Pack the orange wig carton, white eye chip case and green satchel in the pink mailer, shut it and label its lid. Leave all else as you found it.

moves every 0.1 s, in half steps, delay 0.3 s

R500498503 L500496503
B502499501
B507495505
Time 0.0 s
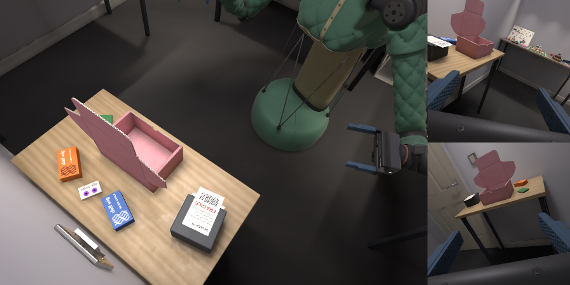C559 R490659511473507404406518528110e567742629 L607655346403507525524489596110e732727401

B515490511
B522486517
B530482522
B536478526
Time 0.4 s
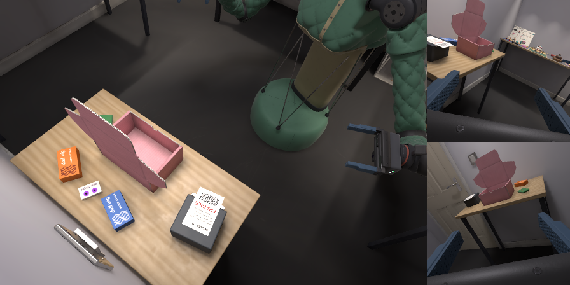C559 R486658508475507403405518526110e562742628 L606654345403507523522489597110e731727402

B543474531
B547471534
B552469537
B554467539
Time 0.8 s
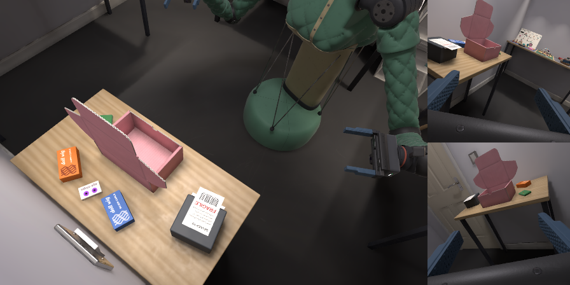C559 R471658493483507402403518518110e540742620 L603655341401507515514489598110e724727406

B556466541
B556466541
B555467539
B555467540
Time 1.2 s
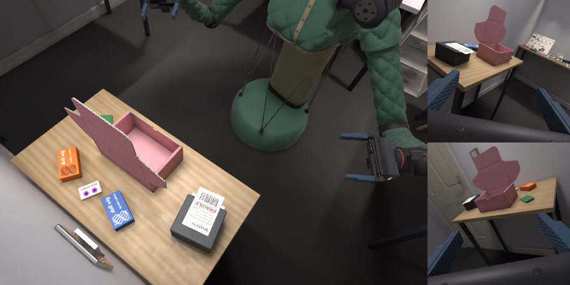C559 R451659471494508400402519508110e506742605 L599655334400507504503489599110e713727413

B552469538
B547472534
B541475530
L505496504 B536477526
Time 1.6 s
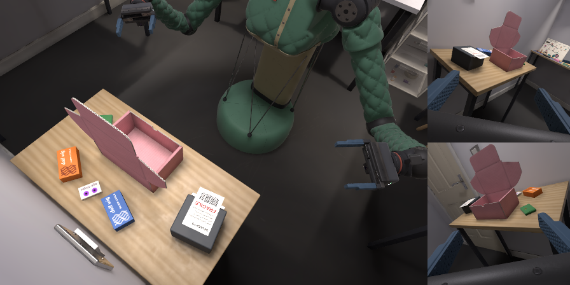C559 R436659450504508400402518498110e474742586 L597655328400507494494489599110e701727418

B529481521
B522486516
B515491511
hold
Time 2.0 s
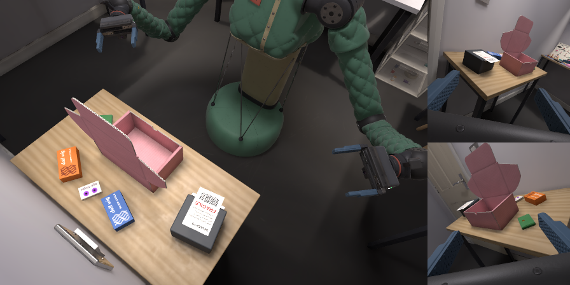C559 R425659431512508401402518490110e453742571 L595655323401507486486489598110e692727421

R503496503
hold
hold
hold
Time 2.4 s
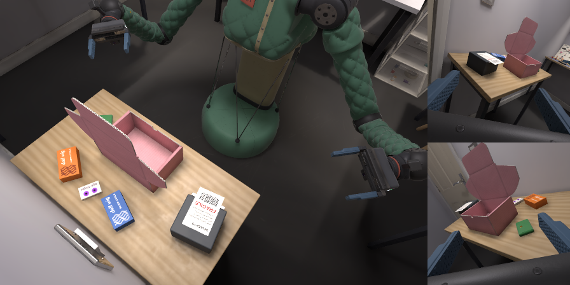C559 R424658428513507401402518489110e448742567 L595654322401507485484489598110e690727421

hold
hold
hold
R491502479507496504500
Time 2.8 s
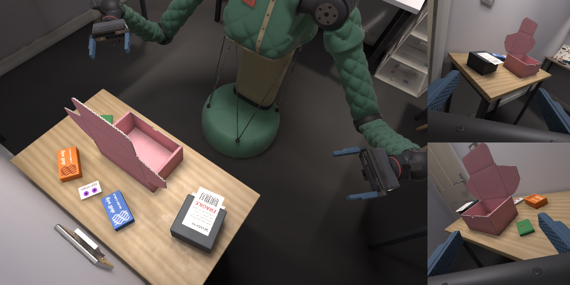C559 R424659428513508401402518489110e448742567 L595655322401507485484489598110e690727421

R482506453516490506486
R468508426524484509500
R461508410528480513500
R453502401530478517500e385420406
R450498401527480520500e401420397
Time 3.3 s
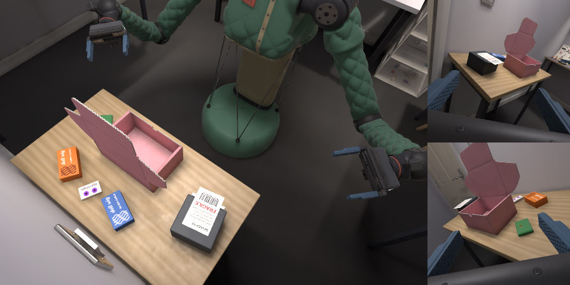C559 R420660419518517403403516484096e437736561 L595655322401507485484489598110e690727421

R447494401525480521500e415420390
R447494401525480521500e425418387
R447494398525480521500e437418382
R449496399523480522500e450420379
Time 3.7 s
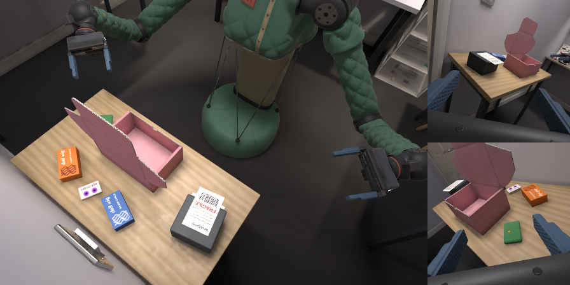C559 R412661401527536411404509474096e416719542 L595655322401507485484489598110e690727421

R453500398522480521500e464420378
R458506397522480521500e475422377
R467512394525478521500e486422371
R478524395525476521500
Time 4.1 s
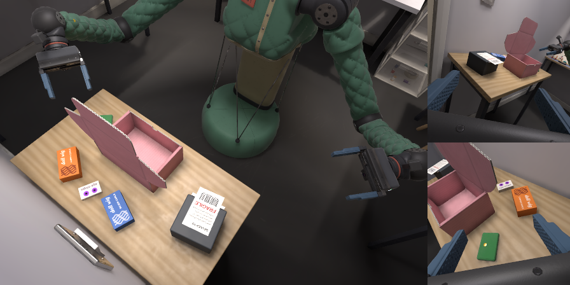C559 R400661377534557425409500459096e405703518 L595655322401507485484489598110e690727421

R497538398524476515500
R513554407524476512500
R522566430518482507500
R525570451510488503500
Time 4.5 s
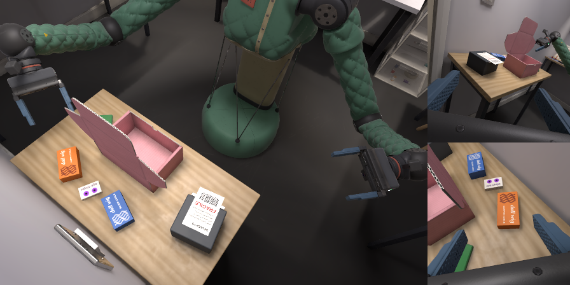C559 R395666355537573442417497444096e403688494 L595655322401507485484489598110e690727421

R520564473504496501500
R516548484e522520480
R508528494
hold
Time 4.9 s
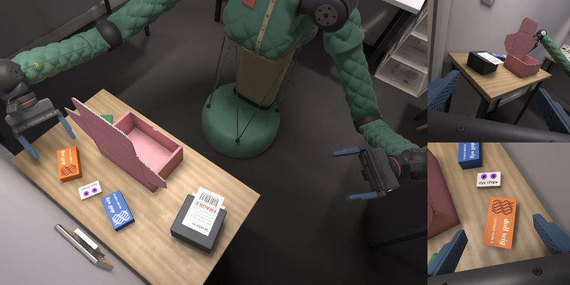C559 R399679344540578452423500436096e407685483 L595655322401507485484489598110e690727421

R500498503
hold
hold
hold
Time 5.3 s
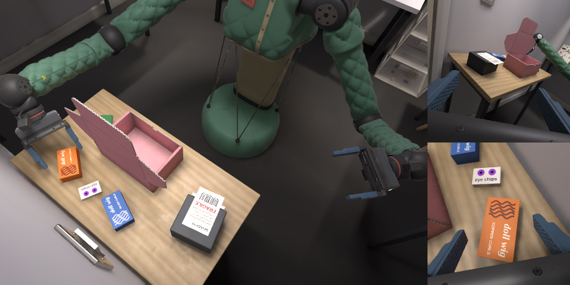C559 R400684343539579453423500436096e409687482 L595655322401507485484489598110e690727422

R499494502
R499494504
R499494504
hold
hold
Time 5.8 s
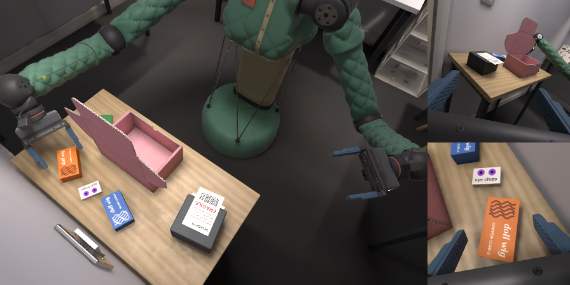C559 R400684343539579452423500436096e409687482 L595655322401507485484489598110e690727422

R504514498500498500500
R509530492
R509538489500498500500
R508534491
R505520497
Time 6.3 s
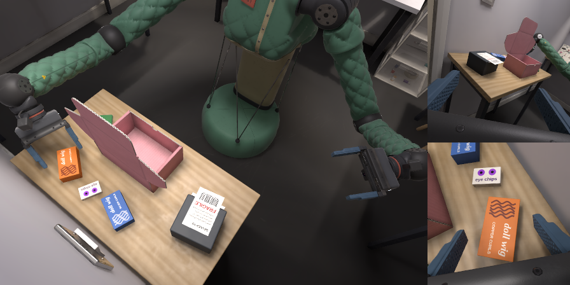C559 R401687342540579453424500436096e409688482 L595655322401507485484489598110e690727422

hold
hold
R499496502500500500460
R499496502500500500460
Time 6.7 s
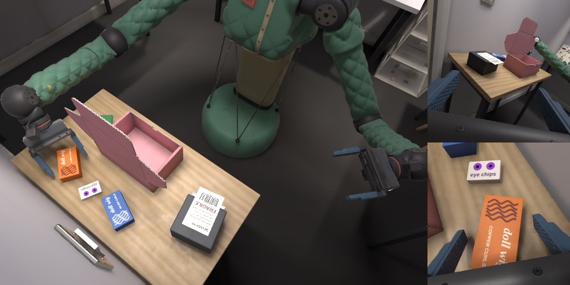C559 R402692340540579453424500435096e411690482 L595655322401507485484489598110e690727422

R500496503500500500460
hold
hold
hold
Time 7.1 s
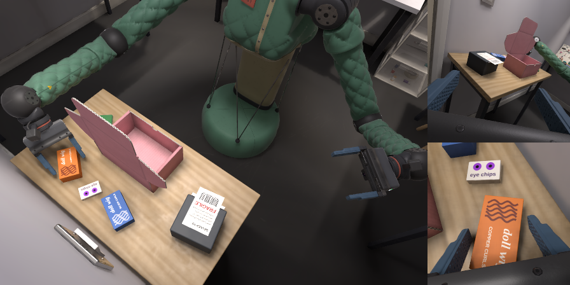C559 R402692340540579453424500435056e410690482 L595655322401507485484489598110e690727422

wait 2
R500474506
R500452516499498502500
R502442551499494504500e486494520
R506454589499488504500
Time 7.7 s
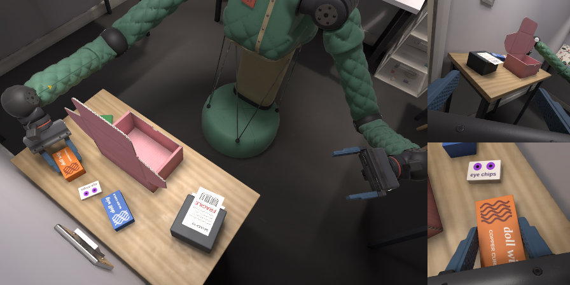C559 R402691341540579453424500435055e410689482 L595655322401507485484489598110e690727422

R513458612499486504500
R519460615502486504500
R527454611503486505500
R536448603505486504500e481502554
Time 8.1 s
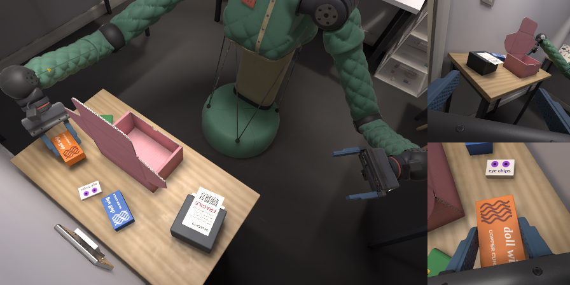C559 R404681355540580455428497430055e405690492 L595655322401507485484489598110e690727422

R551438592504488501500
R565432578506490500500e476476532
R579430548507492498500e474454509
R593432520508492496500
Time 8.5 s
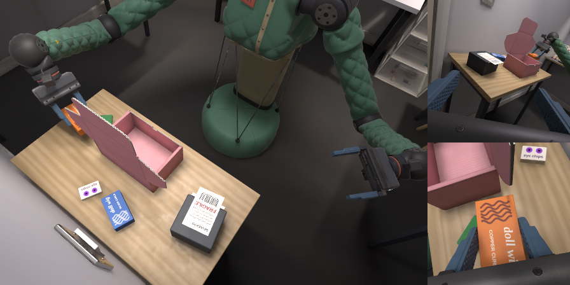C559 R411671376541582461435497424055e400690505 L595655322401507485484489598110e690727422

R604444485507494495500
R603460458504496495500
R600476437501496496500
R590488427500498494500
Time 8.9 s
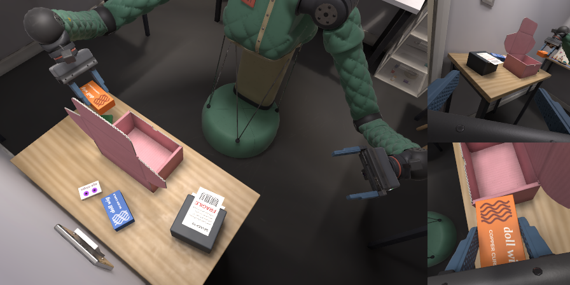C559 R429658381544583466438501421055e397683503 L595655322401507485484489598110e690727422

R584504419497498495500e548512412
R581512416494498495500e551516415
R573522415493496496500e551516423
R567526417493496496500e551514430
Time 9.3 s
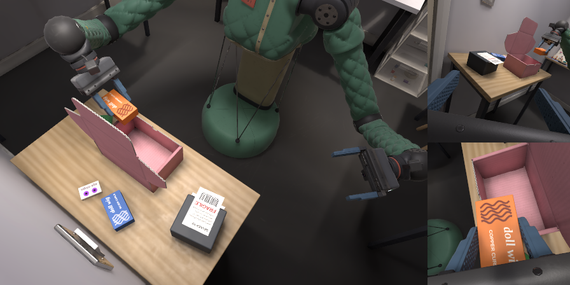C559 R448656366547582467440503420055e404682486 L595655322401507485484489598110e690727422

R552526432494496498500
R536520454494498498500
R518508479
R504500495
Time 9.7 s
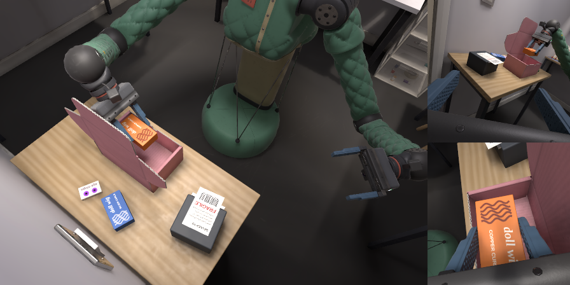C559 R462662348550579466442501418055e413685473 L595655322401507485484489598110e690727422

hold
hold
R499518502
R499540502
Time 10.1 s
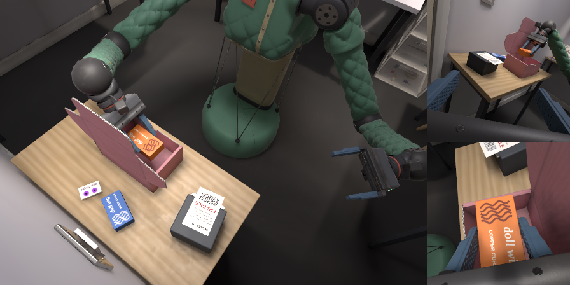C559 R464663346551579465442500418055e415686471 L595655322401507485484489598110e690727422

R497562503
R497566503499500502500
R499574504e514540517
R500570503e517540514
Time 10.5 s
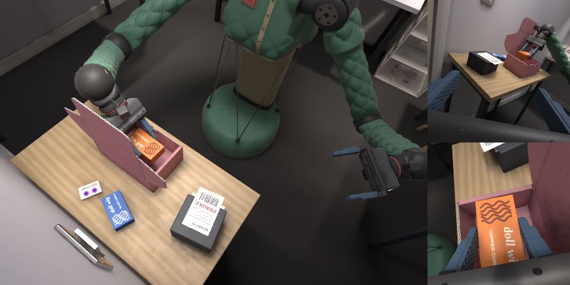C559 R464672346551579465442500418055e416689473 L595655322401507485484489598110e690727422

R500560503
R500544503
R500532503
R500524503500500500513
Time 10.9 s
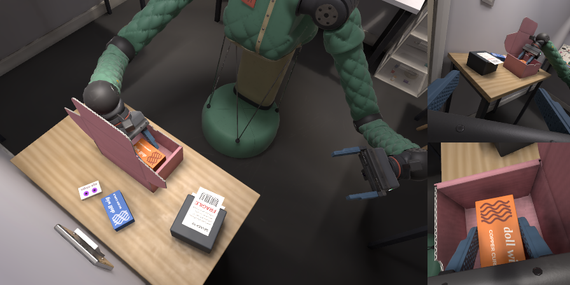C559 R464685346550579464442500418055e418697477 L595655322401507485484489598110e690727422

R499512502
R500502503
R500498503
hold
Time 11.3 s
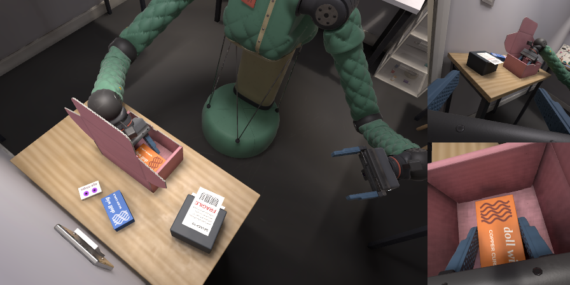C559 R463691346550579465442500418068e418699479 L595655322401507485484489598110e690727422

hold
R496468505
R494438508
R483402514
R474388522500504500507e481456482
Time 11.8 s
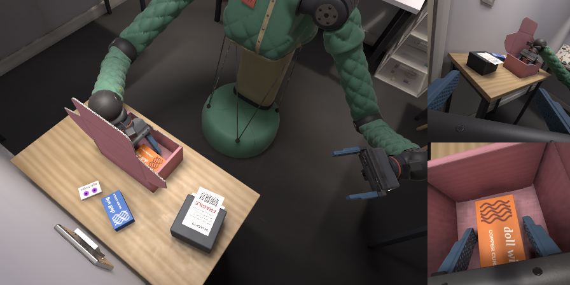C559 R463690346550579465442500418068e418698479 L595655322401507485484489598110e690727422

R459386536500516500500
R451400553501530498500
R436430574503542500500
R424460590503546500500e455500585
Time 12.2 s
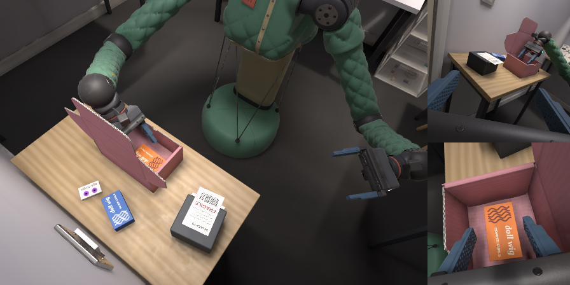C559 R459669350548579462439500421075e413690477 L595655322401507485484489598110e690727422

R418490598502544501500e461512600
R415506598502542501500e464518611
R415522596499542502500e471520619
R414536590499542502500e478524620
